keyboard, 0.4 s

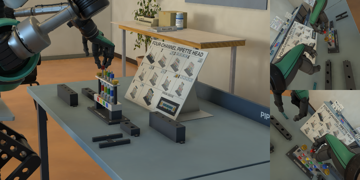R -131 346 1796, 2 100 0, 75 -2 66, 10, tips 15 32 125, 24 57 126, 6 57 126, -10 41 62, -21 40 56. L -188 328 1959, 0 100 0, -82 0 57, 37, tips 15 -21 124, 24 -73 125, 6 -73 125, -10 -40 66, -21 -39 60. Base. Camera 548, 0 24 97, 100 0 0

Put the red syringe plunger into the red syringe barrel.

R> f14 x10 L> x1
